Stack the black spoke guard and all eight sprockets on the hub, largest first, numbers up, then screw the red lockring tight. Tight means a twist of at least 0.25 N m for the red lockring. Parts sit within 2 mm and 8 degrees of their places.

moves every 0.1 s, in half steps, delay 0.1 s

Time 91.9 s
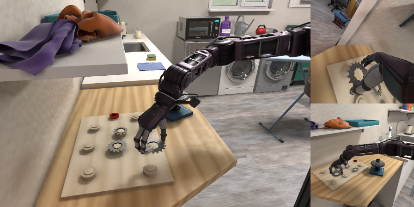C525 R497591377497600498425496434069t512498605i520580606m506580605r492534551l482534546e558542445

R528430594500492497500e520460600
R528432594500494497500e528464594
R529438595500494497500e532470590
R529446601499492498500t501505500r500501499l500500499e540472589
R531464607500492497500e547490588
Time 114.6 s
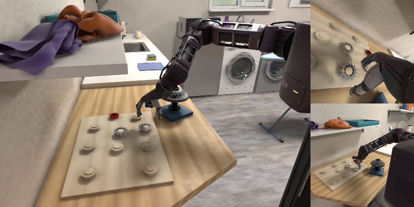C525 R490602422500600500406500535072t512497604i520582605m505581605r492533556l482533550e545531467

R488516482498498501500
hold
hold
hold
hold
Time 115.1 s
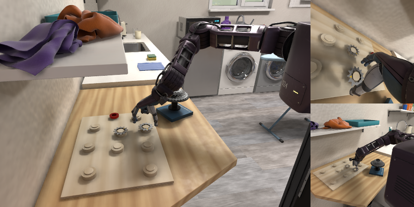C525 R489605420499600499406500535072t512497604i520582605m505581605r492533556l482533550e544533465

R503508497503500500500t500506501i499498500m500497500
R505518496t501520501i499491501m500490500r500500498l500500498
R505522496t500507501i500497501m500496501r500500499l501500500
R503516497t501521498i499489500m500489499r500501498l500500499
Rt500491499i500501499m500503500r500500501l500500501
R502502499501500502500t500490499
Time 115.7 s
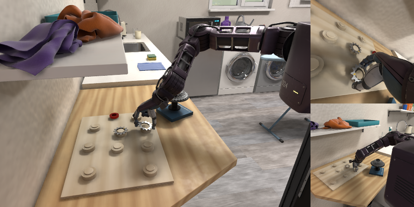C525 R489608419499600500406499535048t513512605i519573606m505571605r492534554l482533549e543535464

Rt499487498i501506499
Rt500495499i500502500m500502500
Rt500499500
Rt500506501i500494500m500495500
Rt500507500i500495500
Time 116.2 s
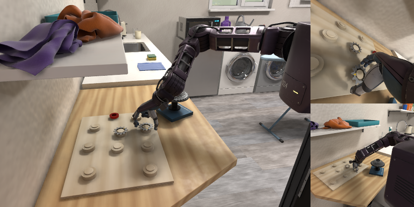C525 R489609419499600501406499535064t513500604i520577605m505577605r492533555l482533550e543535464

Rt500505500i500495500m500495500
Rt500500499i500499500m500499500
Rt500504500i500497500m500497499r500500499l500500499
Rt500505500r500500498l501500498
Rt500506501i500496500m500496500r500500497
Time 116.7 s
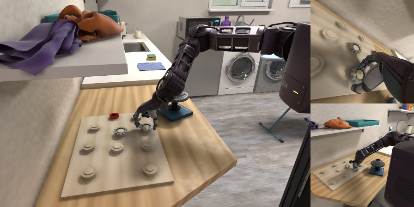C525 R489609419499600501406499535054t513505604i520571605m505572605r492534555l482533550e543535464

Rt500506500l501500498
Rr500500498l500500498
hold
Rr499501498l500501499
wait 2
R502496499
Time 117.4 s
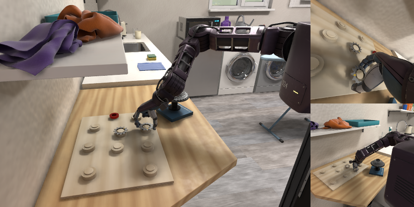C525 R489609419499600501406499535052t513506604i520571605m505572605r491534551l482534546e543535464

R502492499t500505500
R502486499
R502482499
R503476497
R502470496
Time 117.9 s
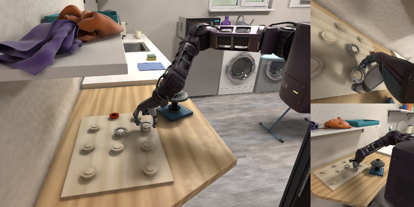C525 R489605420499600501406499535052t513506604i520571605m505572605r491534551l482534546e543533465

R502468496
R500470497
R502480499
Re501490502
hold
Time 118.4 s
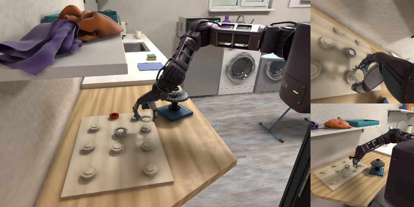C525 R489600419499600501406499535052t513506604i520571605m505572605r491534551l482534546e544530466

hold
R509488505500486500500
R516474513500472500500
R523462525500456500500
R527454530500446500500e552464566
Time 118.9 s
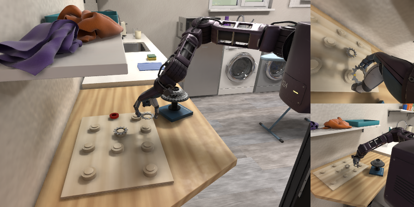C525 R491597421499600501403499523052t513506604i520571605m505572605r491534551l482534546e546528469

R529450533500442500500e559460565
R531450531502442499500
R531450531502440499500
R529450533502440499500
R529454533500442500500
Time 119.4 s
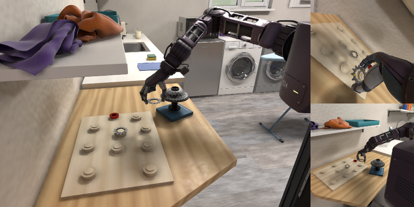C525 R499584431499600501405499468052t513506604i520571605m505572605r491534551l482534546e563518486

R532462536500442500500
R536474540500440500500
R538486544500440497500
R541494547500440497500
R542498548500440497500
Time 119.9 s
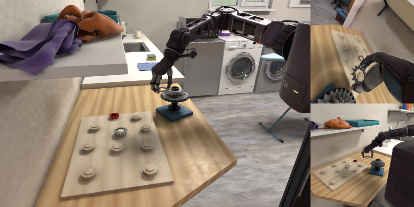C525 R507578441498600501433499426052t513506604i520570605m505572605r491534551l482534546e576520495

R542500548500440500500
R544502547500440500500
R542508545500442500500e515516509
R540512542502444499500
R531514534502454499500
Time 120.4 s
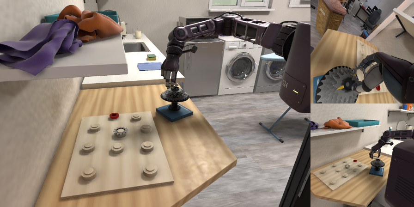C525 R517579453497600499477499403052t513506604i520570605m505572605r491534551l482534546e582526499

R523512525500466497500
R513508513500482497500
hold
hold
hold
R499504498
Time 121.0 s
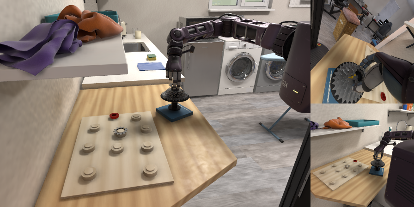C525 R520581457498600499493499400052t513506604i520570605m505572605r491534551l482534546e582527499

R499508498
hold
R502502499
hold
hold
R502502499501498502500
